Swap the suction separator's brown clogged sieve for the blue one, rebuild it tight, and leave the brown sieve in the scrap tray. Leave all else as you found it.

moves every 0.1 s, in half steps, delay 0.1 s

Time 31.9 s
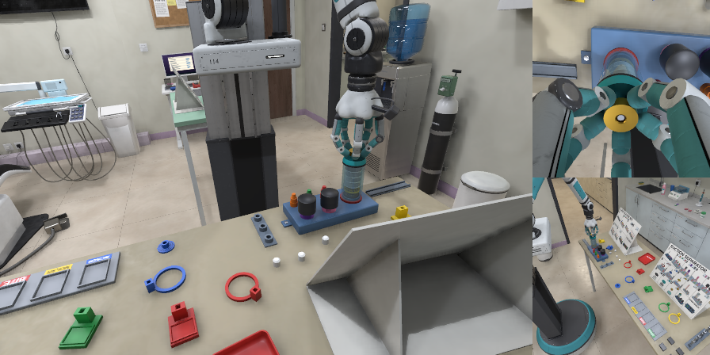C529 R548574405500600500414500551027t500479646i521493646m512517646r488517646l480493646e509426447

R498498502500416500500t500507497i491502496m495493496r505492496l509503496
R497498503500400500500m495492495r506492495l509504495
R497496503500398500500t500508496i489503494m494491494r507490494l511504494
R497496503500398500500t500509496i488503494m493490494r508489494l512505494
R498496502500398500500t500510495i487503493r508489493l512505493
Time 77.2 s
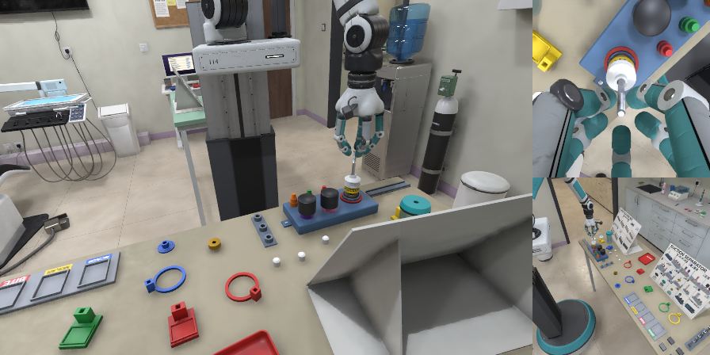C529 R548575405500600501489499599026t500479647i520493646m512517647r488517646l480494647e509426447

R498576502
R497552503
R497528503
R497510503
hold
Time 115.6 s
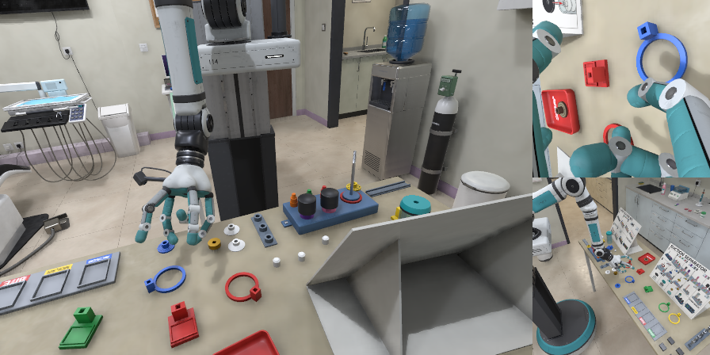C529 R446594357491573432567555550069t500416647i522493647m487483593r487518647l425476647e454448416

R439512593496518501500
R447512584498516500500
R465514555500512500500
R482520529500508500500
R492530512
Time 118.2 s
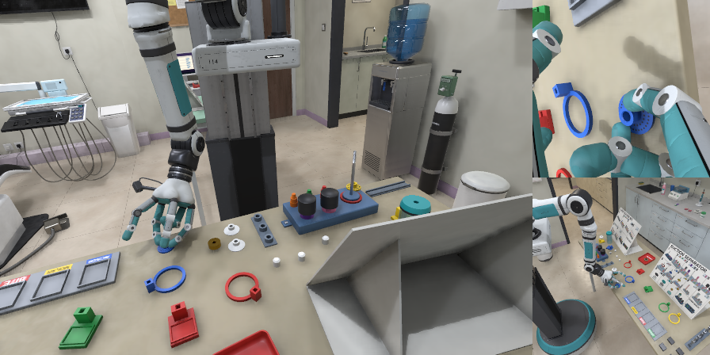C529 R428611374479571432573557537065t500416647i516495647m487483593r490514647l425476647e440465413

Ri496502500r503497500
Ri496502499r502496500
Ri495503498r503496499
Ri493504497r504495498
Ri492505496r506493496
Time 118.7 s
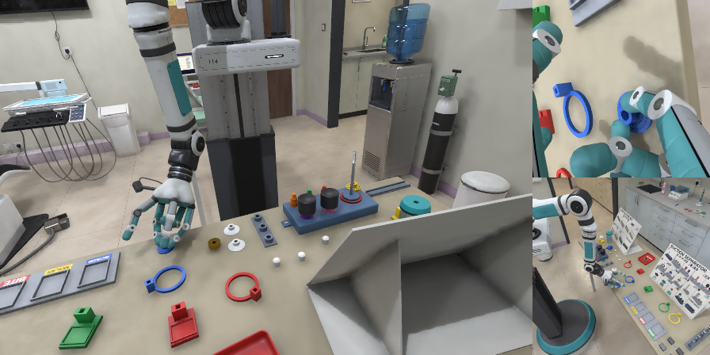C529 R428611374479571432573557537064t500416647i514495648m487483593r490512649l425476647e440465413

R498496500r507494496
R498480500i494506496
R505460503500498500500
R527442510500494500500
R553430517500488500500
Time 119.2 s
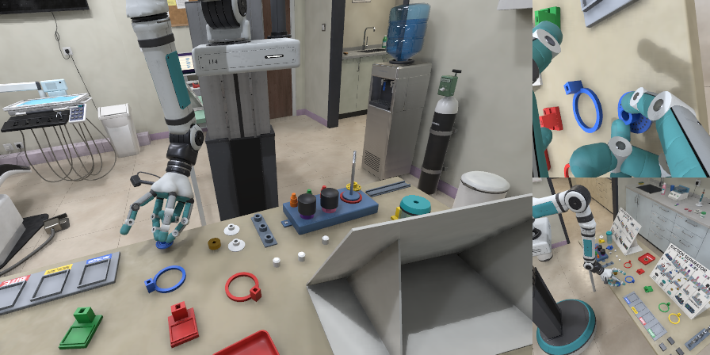C529 R429605374480571432573557538064t500416647i514496648m487483593r491512649l425476647e440461414

R581430525500482500500
R603440530500478500500
R614448534500474500500
R616452534498472500500
R615456536498470500500
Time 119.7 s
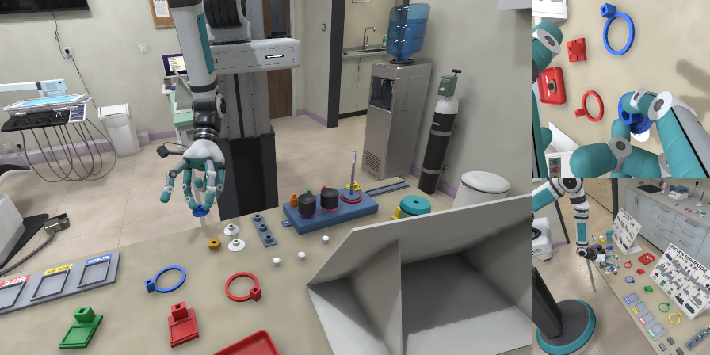C529 R455589381493571430564557552064t500416647i514496648m487483593r491512649l425476647e456444418

R615460536500468498500
R616462536500466498500
R618462535500466500500
R618464533500466500500
R618466533500466498500
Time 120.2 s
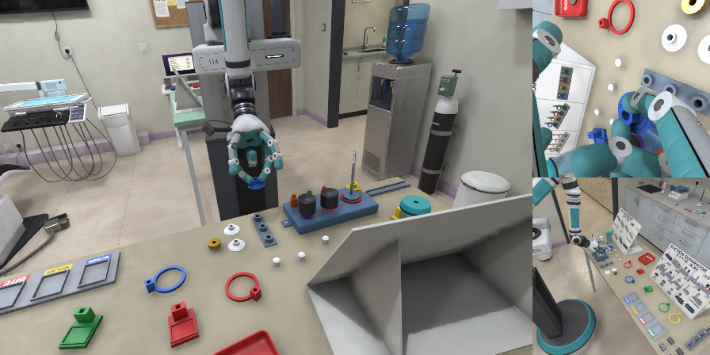C529 R489578390514571431545558568064t500416647i514496648m487483593r491512649l425476647e479433425

R616466536502466498500
R616466536502466498500
R616466536500466498500
R618468533500466498500
R618470533500470498500
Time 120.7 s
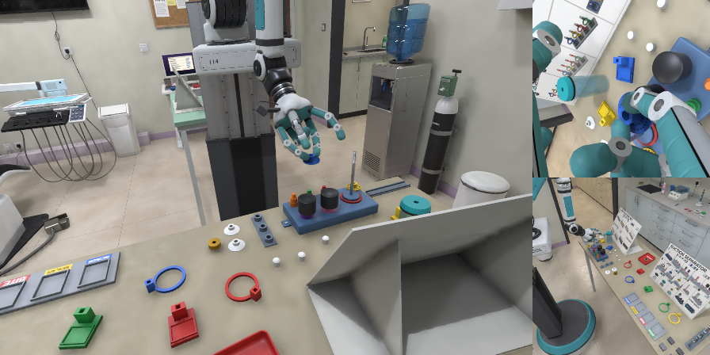C529 R523569399535571439521558579064t500416647i514496648m487483593r491512649l425476647e496424440

R612472533500474500500
R588482528502482500500
R557494518502490498500
R526508508
R507516503
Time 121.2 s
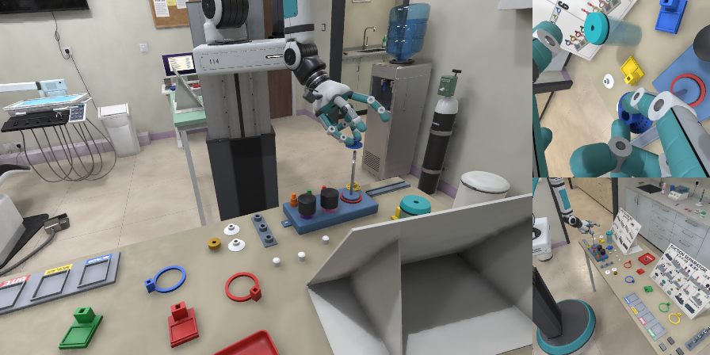C529 R547565406546571446508557582064t500416647i514496648m487483593r491512649l425476647e506420452

hold
R496502501
hold
hold
hold
R498500500
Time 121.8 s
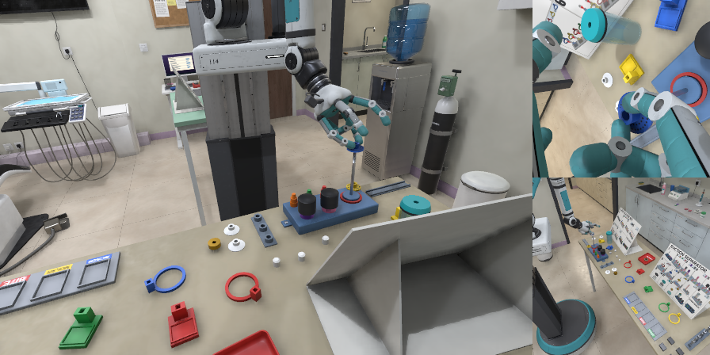C529 R547567406546571446508557582064t500416647i514496648m487483593r491512649l425476647e508422451

R496504499
R496506499
R498508500
R498508502
R498508502
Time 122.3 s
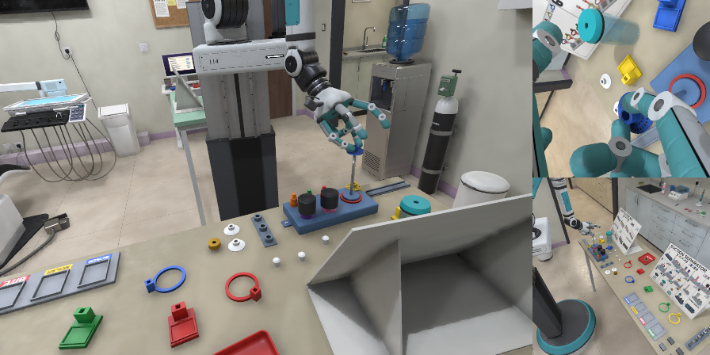C529 R547569405546571446508557582064t500416647i514496648m487483593r491512649l425476647e509424449

R497504503
R497500503
hold
hold
R498530502
R498560502500502500500
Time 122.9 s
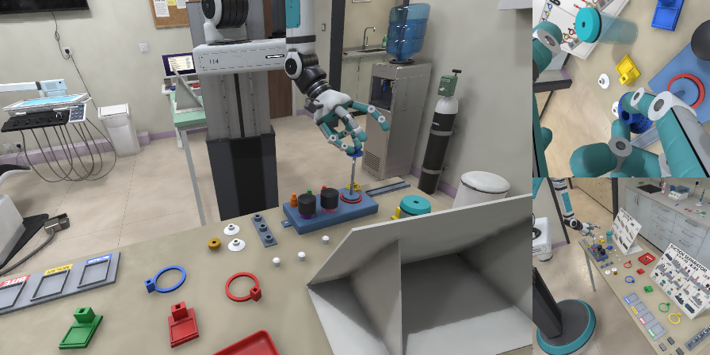C529 R547570406546571446508557582064t500416647i514496648m487483593r491512649l425476647e510425448

R500562502500514500500
R501548504500528500500
R501542506498540500500
R501542506498548500500
R501544504500550500500
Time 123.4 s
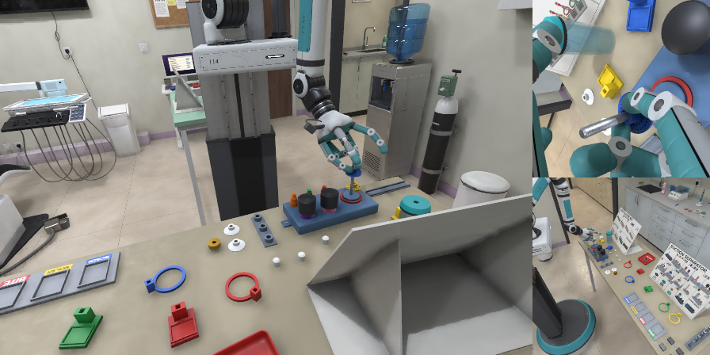C529 R548585406535571438523557579064t500416646i514496648m487483593r491512649l425476647e523439446

R503542503500550500500
R501538504500542500500
R501534504500532500500
R498528502500518500500
R498522502
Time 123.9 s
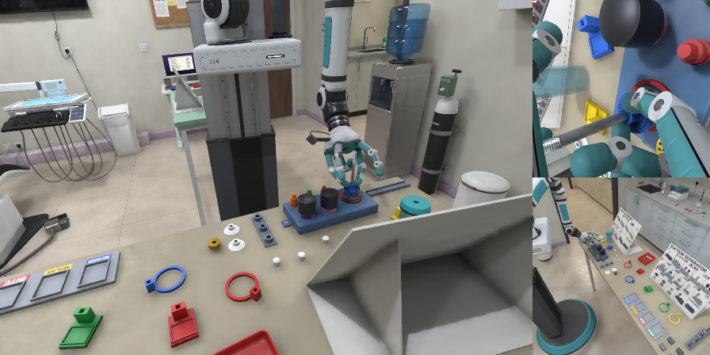C529 R548597406508571430553557563064t500416647i514496648m487483593r491512649l425476647e536451454

hold
hold
R498498502
hold
Ri504499500r498503500
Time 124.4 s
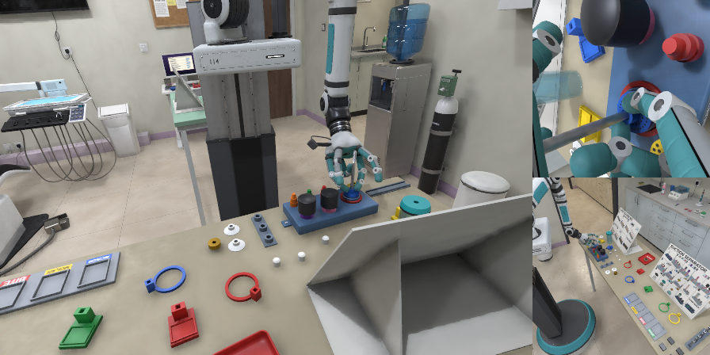C529 R548600406506571430554557562064t500416647i514496648m487483593r491512649l425476647e537454454

hold
Ri504499500r498503500
Ri504499500r497504501
Ri504498500r498504500
Ri504498500r498504500
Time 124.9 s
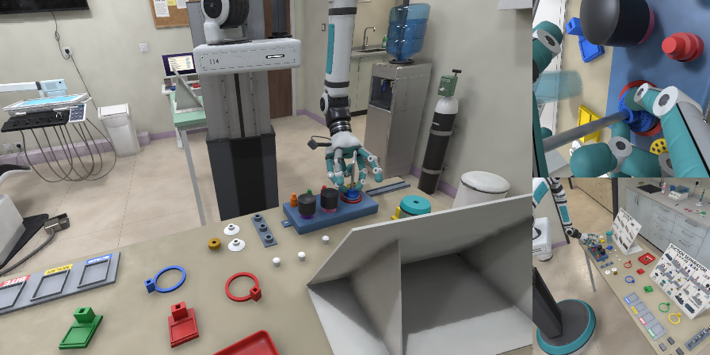C529 R548600406506571430554557562067t500416647i518495648m487483593r489515649l425476647e537454454

Rr498503500
Ri501499499r499502499
hold
Rr500500499
Rr500499499
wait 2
R496486501
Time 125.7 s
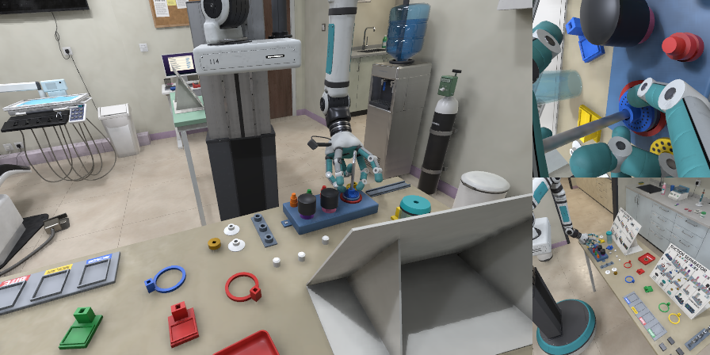C529 R548600406506571430554557562069t500416647i521493647m487483593r487518647l425476647e537454454

R497476505
R502476516
R507484533
R513494561
R517500578
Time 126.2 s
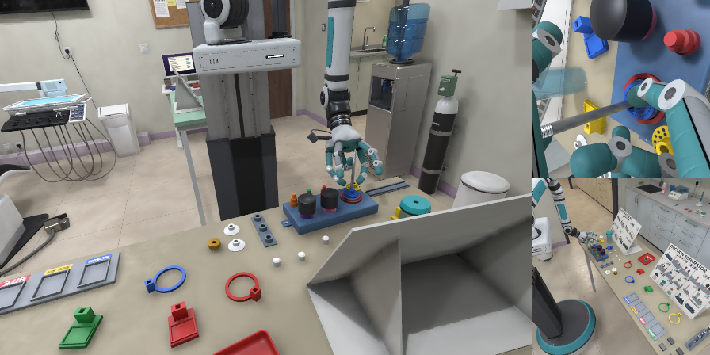C529 R549596410506571430554557562069t500416646i521493647m487483593r487518647l425476647e537450457

R514502573
R510502555
R504500528
hold
hold
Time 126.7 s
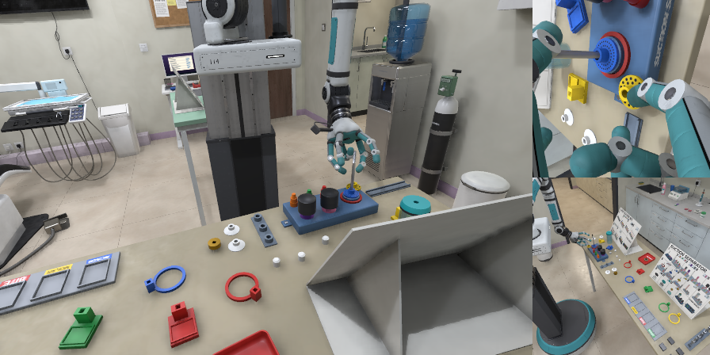C529 R553597425506570429554557562069t500416646i521493647m487483593r487518647l425476647e543451471

R498498500
hold
R500504490
R501516467
R501522459
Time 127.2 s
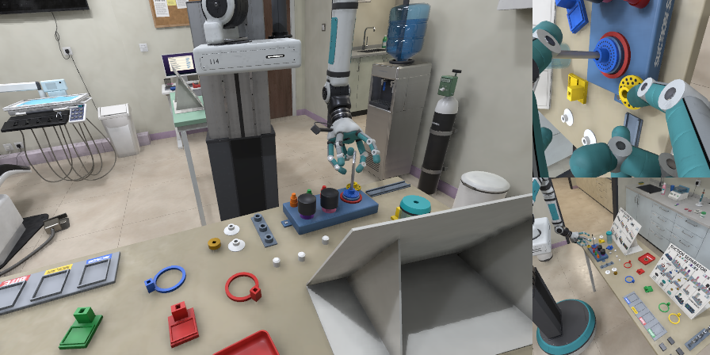C529 R553597424506571429554557562069t500416647i521493647m487483593r487518647l425476647e543451470

R502520471500500500500
R499518488
R498516498
R498512500
hold
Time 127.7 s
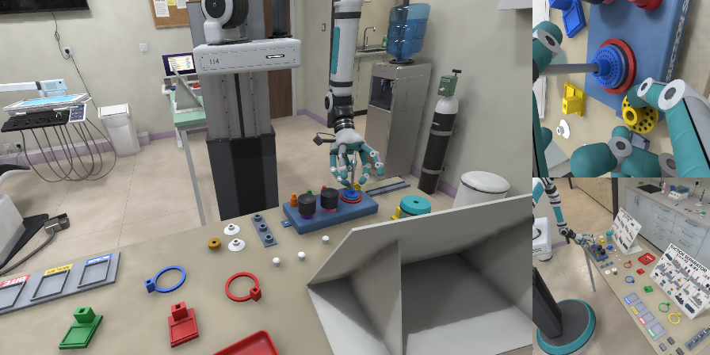C529 R553603418506571430554557562069t500416647i521493647m487483593r487518647l425476647e544457464

hold
hold
Ri496502500r503497500
hold
Rr503497500
Ri496501500r503497500
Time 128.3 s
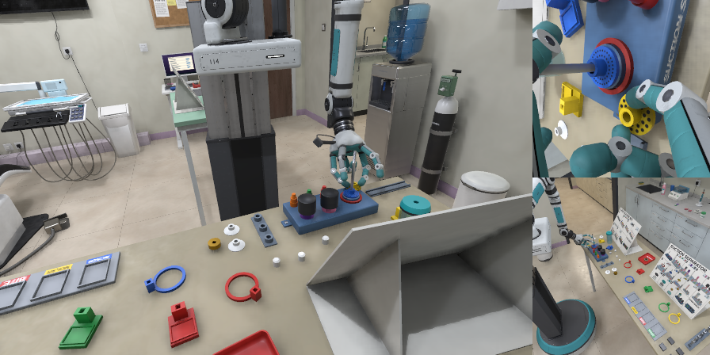C529 R553604418506571430554557562067t500416647i519494647m487483593r488516647l425476647e544458464

Ri496501500r502497500
Ri496501500r502496500
Ri496501500r502496500
Ri495502499r503496499
Rr504496499
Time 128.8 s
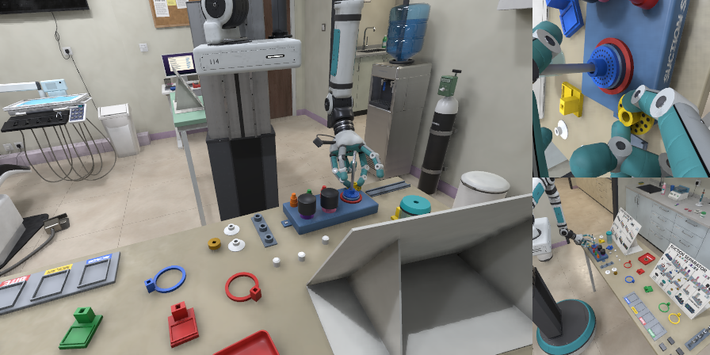C529 R553604418506571430554557562064t500416646i515495648m487483593r491512648l425476647e544458464

Ri494504497r506495497
Ri492505496r507494496
Ri492505495r507495496
R498494500
R494472499
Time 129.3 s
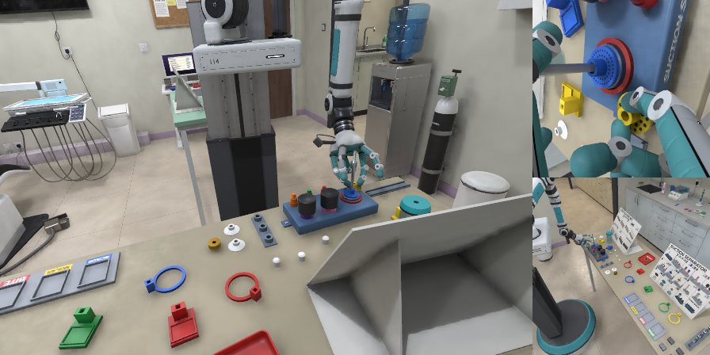C529 R553604418506571429554557562063t500416646i513495648m487483593r491511648l425476647e544458464

R488446501500498500500
R486430501500486500500
R485428499500474500500
R489438496500462500500
R491450498500452500500
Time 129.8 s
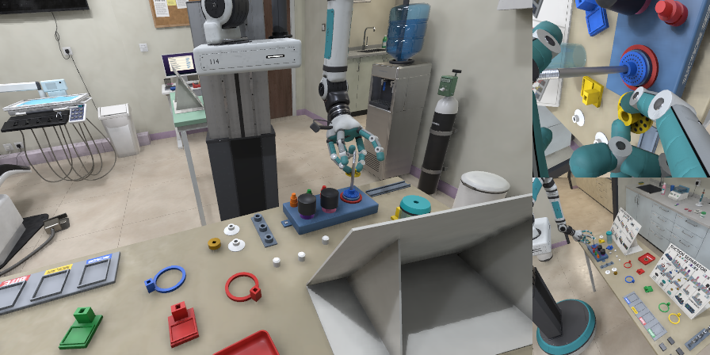C529 R551590418513571431547557567064t500416647i513495648m487483593r491511648l425476647e537444464

R494456499500450500500
R494454499500450498500
R494440499500458498500
R493426495500468500500
R492422481500482500500
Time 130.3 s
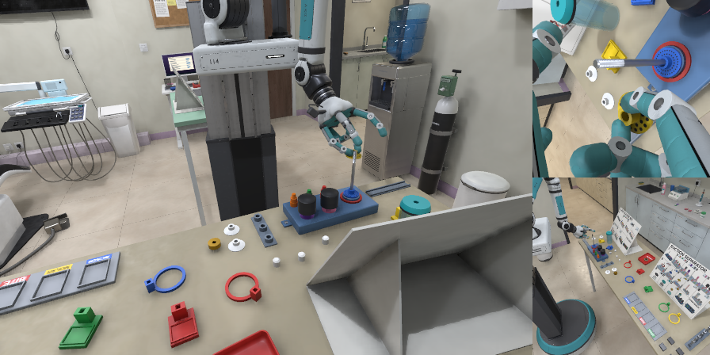C529 R551576417541571443514557581064t500416646i513495648m487483593r491511648l425476647e521430455

R488430466
R485466452
R486502448
R490522465
R495524489
